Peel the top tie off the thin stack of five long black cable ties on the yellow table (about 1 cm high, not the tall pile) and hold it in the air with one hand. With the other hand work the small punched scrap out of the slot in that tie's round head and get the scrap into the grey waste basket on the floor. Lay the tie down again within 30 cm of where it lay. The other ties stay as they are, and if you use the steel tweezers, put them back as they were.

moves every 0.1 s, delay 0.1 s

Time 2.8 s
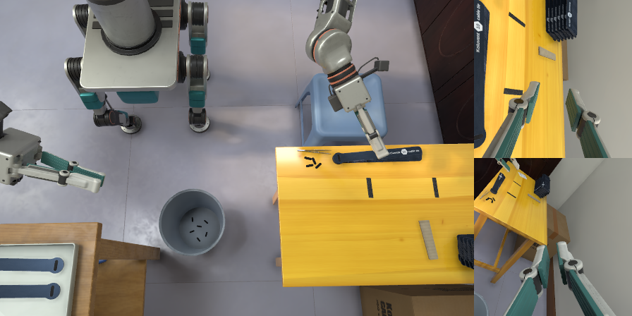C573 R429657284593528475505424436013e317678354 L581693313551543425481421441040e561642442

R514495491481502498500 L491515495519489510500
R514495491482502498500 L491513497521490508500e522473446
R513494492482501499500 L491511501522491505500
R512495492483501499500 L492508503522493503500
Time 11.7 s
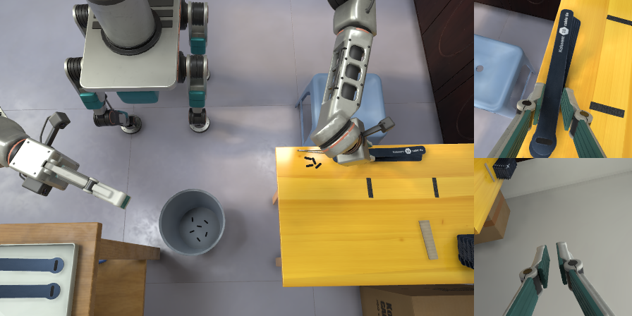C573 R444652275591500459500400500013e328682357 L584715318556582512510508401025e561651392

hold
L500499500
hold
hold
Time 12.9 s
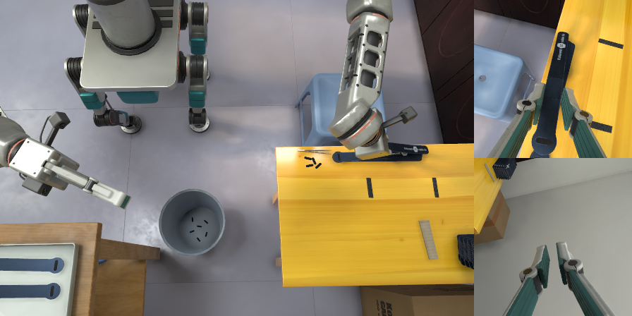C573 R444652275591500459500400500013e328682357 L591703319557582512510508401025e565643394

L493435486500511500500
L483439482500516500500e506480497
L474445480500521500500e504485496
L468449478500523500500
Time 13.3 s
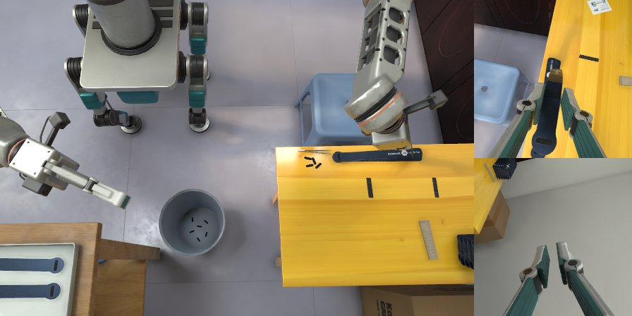C573 R444652275591500459500400500013e328682357 L591682315557582506500508400025e569634393

L462454477500524500500
L457458476500524500500
L453463475500524500500
L450468475500524500500e496496480
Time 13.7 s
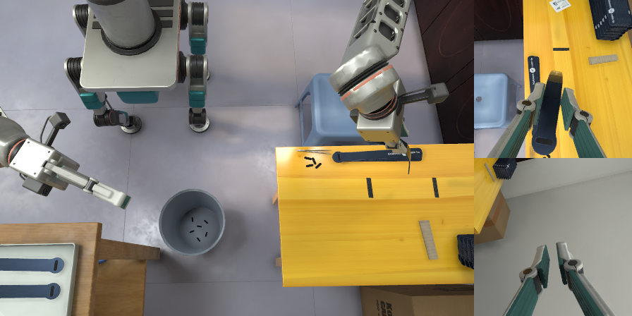C573 R444652275591500459500400500013e328682357 L580666307557582491474508404025e570631391

L447473475500524500500e496493479
L445476475500524500500e495494477
L443479475500525501500e494494476
L442482475500525501500e492497474
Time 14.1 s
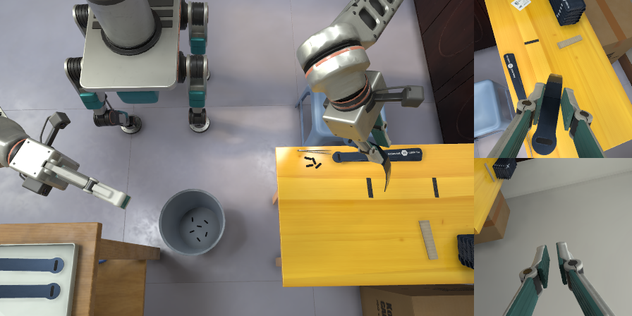C573 R444652275591500459500400500013e328682357 L563656299553581477449508414025e568629384

L441485476500525501500
L440487476500524501500e488503472
L440489476500524500500e486504471
L439490476500524500500
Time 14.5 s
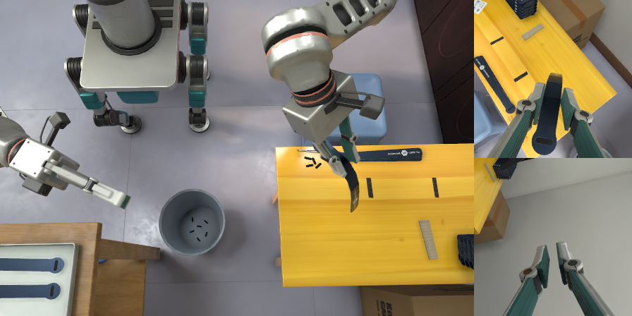C573 R444652275591500459500400500013e328682357 L544651291544582463428508431025e565629375

L439492477500525500500
L438494477500525501500
L438495477500525501500
L438496478499524501500e471522469
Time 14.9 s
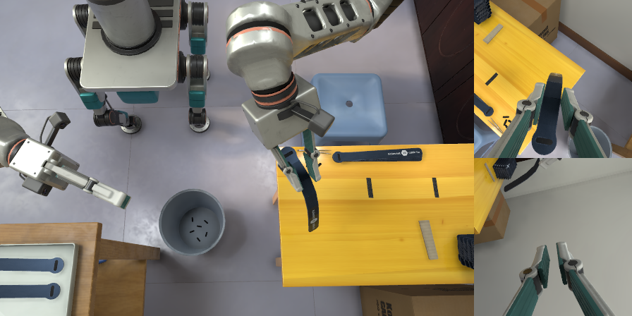C573 R444652275591500459500400500013e328682357 L525648283533582453412509453025e559632365

L438497478499524500500e468524469
L438498478499524500500e465525470
L438498478499524500500e463523471
L438498478500525501500e461522473
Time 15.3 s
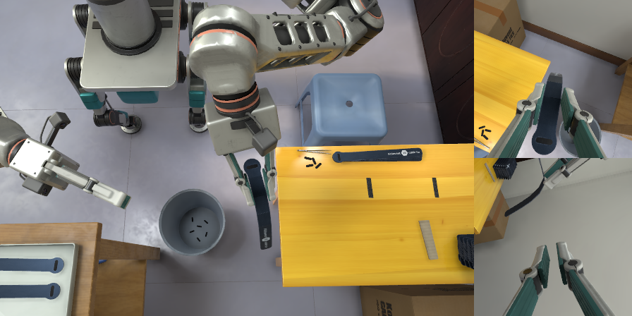C573 R444652275591500459500400500013e328682357 L504647276519582446403508479025e549638355

L437499479500525501500e459521475
L437501479500525500500e457520476
L437501479499524500500e456519477
R501500500 L439501480499524500500e456517479
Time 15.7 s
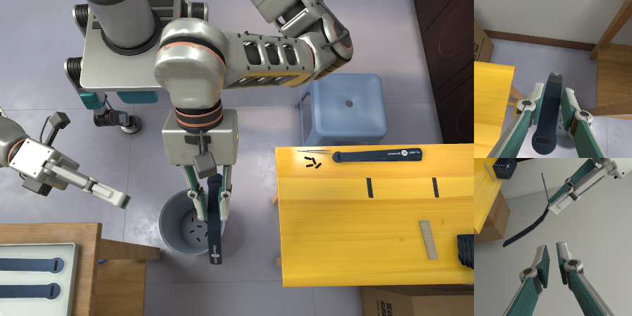C573 R444652275591500459500400500013e328682357 L484647269503582443401508507025e536644345

R509500496 L444501481499522501500
R517499492 L451500484499519501500
R526500489 L462500488499515501500
R529501487 L472500491499511500500
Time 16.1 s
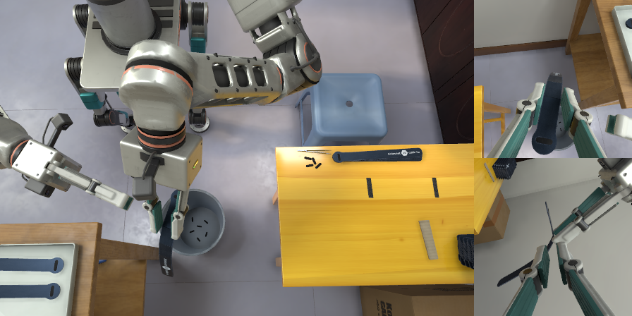C573 R445652274591500459500400500013e330681356 L468647263490582444405508529025e523649339

R527500488 L484500495
R522500490 L492500498
R515500493
R511500495
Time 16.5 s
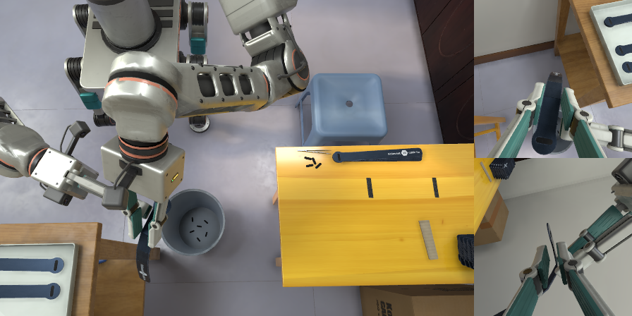C573 R454652270591500459500400500013e337679352 L458647260483582445409508540025e518649337

hold
hold
hold
hold
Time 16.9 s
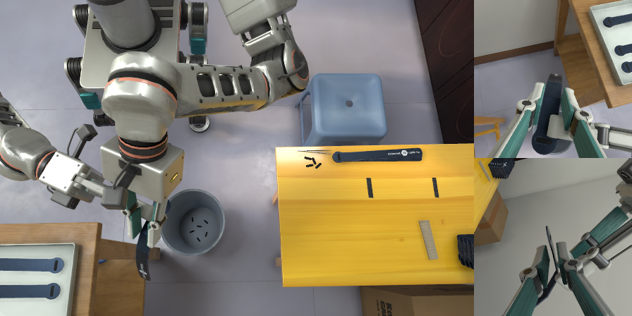C573 R457652269591500459500400500013e339678351 L458647260483582445409508540025e518650337

R500500500500500500487
hold
hold
hold
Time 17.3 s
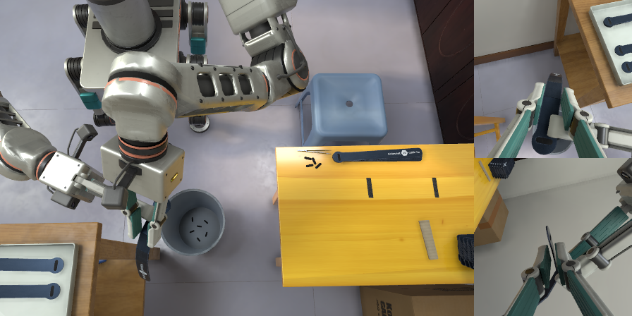C573 R457652269591500459500400500001e340678351 L458648260483582445409508540025e518650337

hold
hold
L500500499500501500510
L500500499500501500509
hold
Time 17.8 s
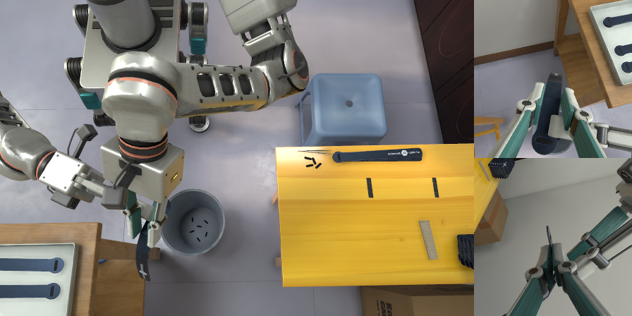C573 R457652269591500459500400500002e340678351 L458647260483582445409508540025e518650337

L500500500
L500497502
L501492504501500501500
R500500500502500499500 L504485506502500501500e505488495
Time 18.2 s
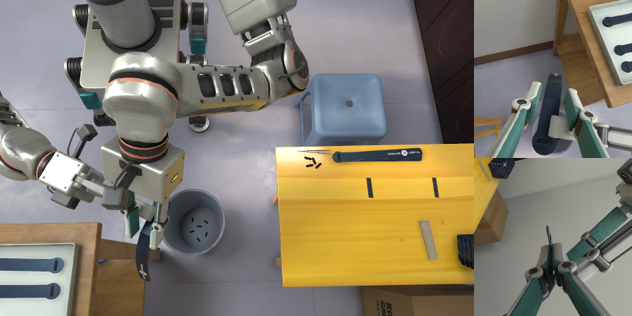C573 R457652269591500459500400500002e340678351 L458647260483582445409508541034e518650337

R500500500506500497500 L508479508503500502500e509482494
R500500500513500494500 L513477509504500502500e514479496
R500500500521500490500 L518478510505500502500
R500500500528500488500e518508512 L520485511505499502500
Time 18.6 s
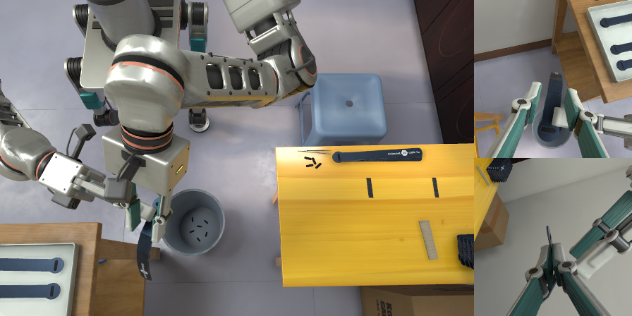C573 R457652269591500459497400494002e340679351 L460642262481583447409506541034e521645335

R500500500531500486500 L519494511505500502500
R500500500532500486500 L515501510504500502500
R500500500532500485500 L511504508
R500499500530500487500 L507504506502500501500
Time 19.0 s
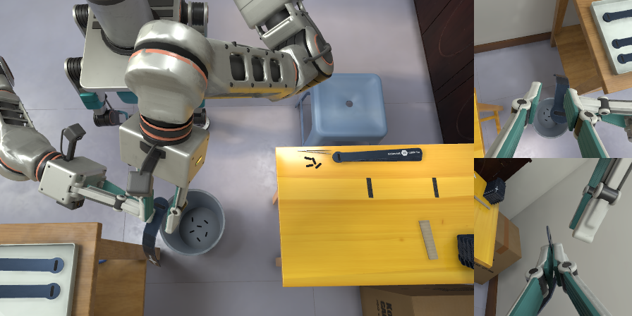C573 R457652269591500460484409463002e346682355 L466638266480585451409501541034e527640337

R500500500525500489500
R500500499518501492500
hold
hold
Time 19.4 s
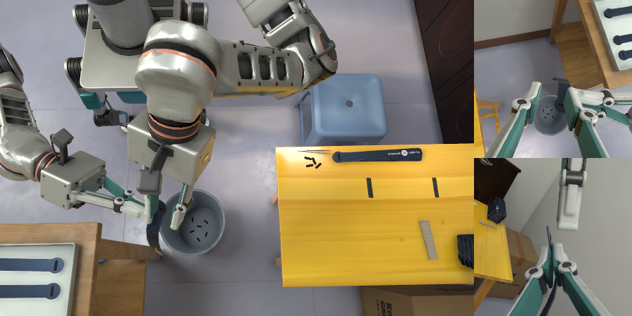C573 R457652269591500460473427438002e350683358 L468639267479585453409500541034e529641338

hold
hold
R500500500 L500504501
L501508501
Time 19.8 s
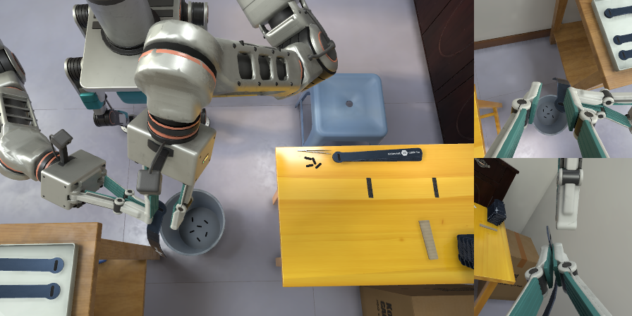C573 R457652269591500459471429435002e351683359 L468639267479586453409500541034e529641338

L502511503
L502511504
L501508503
L500505501
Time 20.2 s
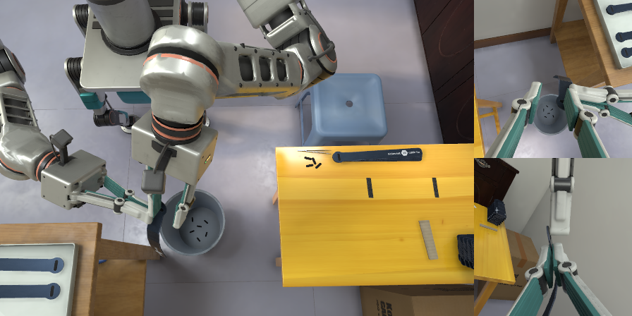C573 R457652269591500459471429435002e351683359 L469642268479585453409500541034e530643339

L499505499
L499506498
hold
hold
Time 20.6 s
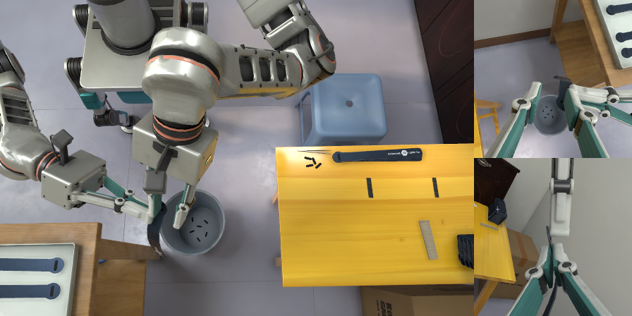C573 R457653269591501459472429436002e351683359 L468643268479585452409500541034e530644340

hold
R500498500
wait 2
L499497500
L499492502499501500493e499498499
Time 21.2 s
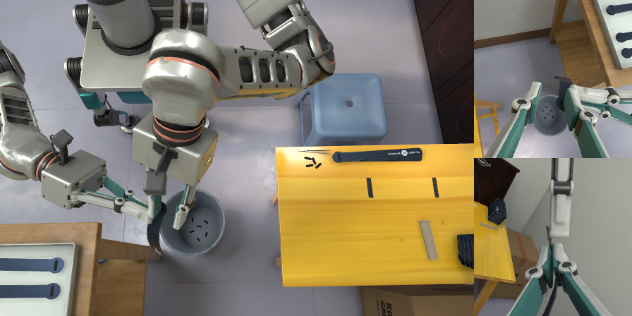C573 R457653269591501459472429436002e351683359 L468643268478585452409500541034e530644340

L501486510495500502500
L502484520491500504500
L503491527488500505500
L501502530485500507500
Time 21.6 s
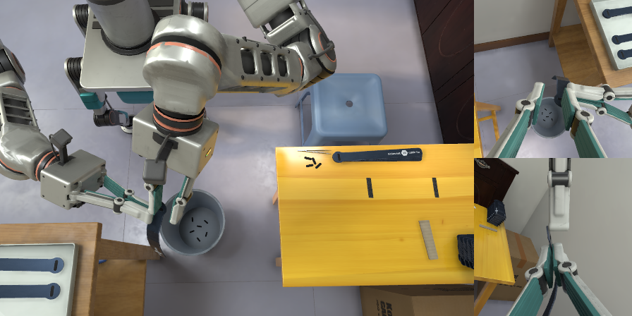C573 R457652269591500459471429436002e351683359 L468640270477583449409500541027e531645341

L497517523485500507500e496556539
L494525514487500506500e483562540
L492525501491500504500e477549528
L492519492
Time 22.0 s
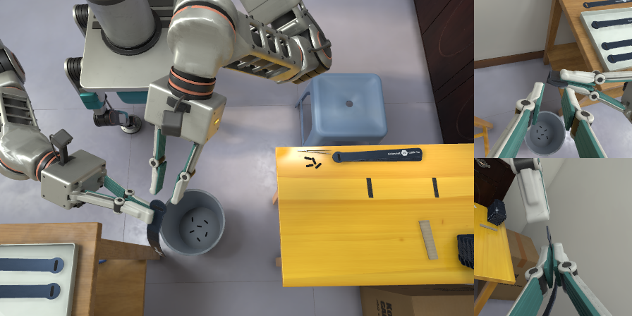C573 R457652269591500459471429435002e351683359 L468643278471572436409500541027e531660353

L494511489
L495506490
L496501493
L497498496
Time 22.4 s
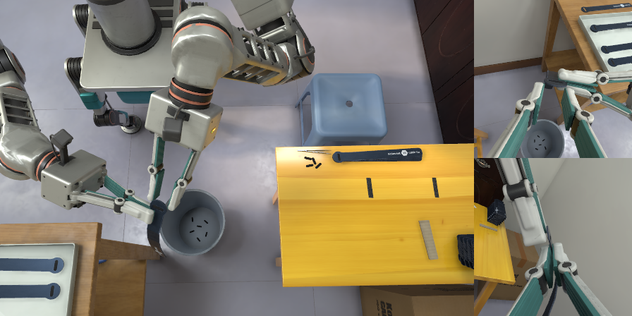C573 R457652269591500459471429436002e351683359 L466648275470568433409500541027e526667356

hold
hold
hold
L500499499500500500490
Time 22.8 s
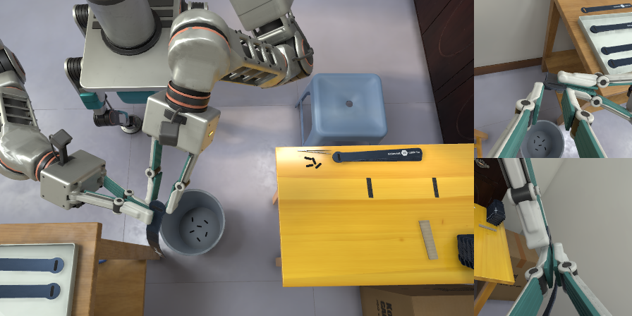C573 R457652268591500459471429436002e351683359 L465648275470569434409500541027e525667355

hold
hold
hold
hold
hold
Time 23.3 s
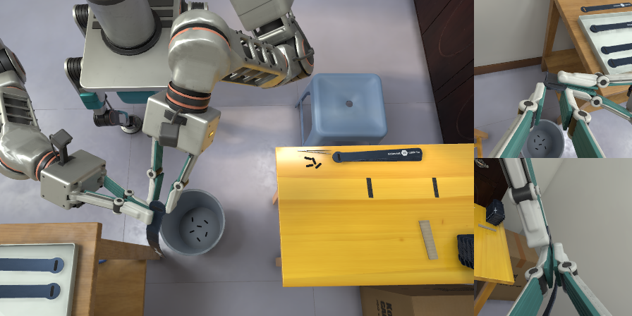C573 R457652268591500458470429436002e351683359 L465648274470569434409500541021e526666355

L500500500
L501501501
L502503503
L503504506
L504505508
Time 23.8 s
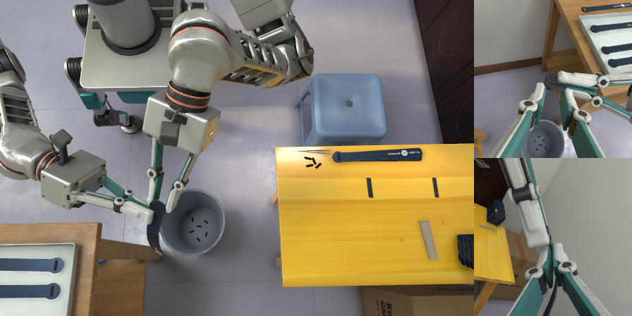C573 R457652269591500459471429436002e351683359 L465648275470569434409500541021e526667356

L504505510
L504504510
L503502508
R500500500500500500500 L502501504500500500500
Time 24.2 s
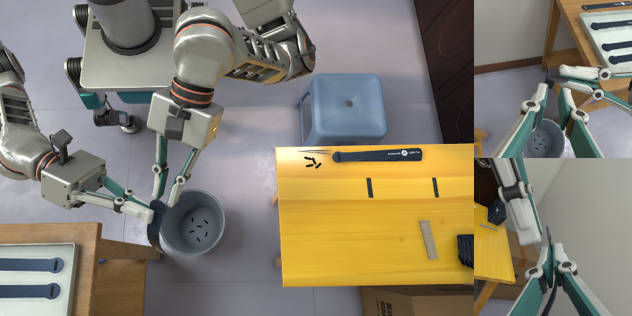C573 R457652269591500459471429435002e351683359 L466650277470568433409500541017e528668358

R500500500 Le498503502
hold
hold
hold
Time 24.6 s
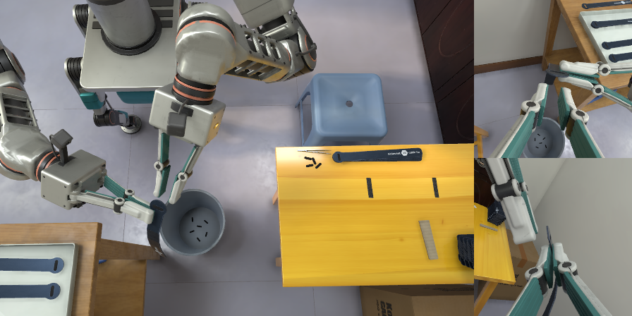C573 R457652269591500459471429435002e351683359 L467650278470568433409500541017e528669359

L501495501500500500517
L502490502
L504482502503500499500
L506476500506500497500
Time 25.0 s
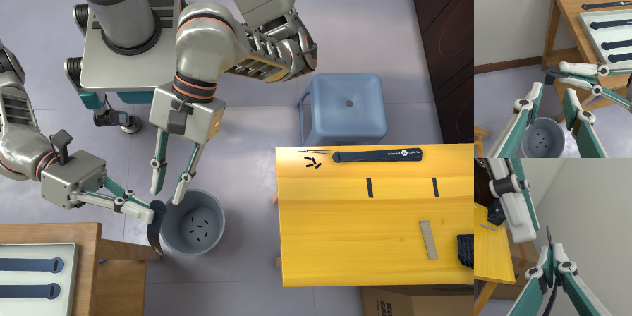C573 R457652269591500459471429435002e351683359 L467649279470568433409500541030e528668359

L506474493510500496500
L505476487512500495500
L502482480513500494500e501452464
L500489476513500494500
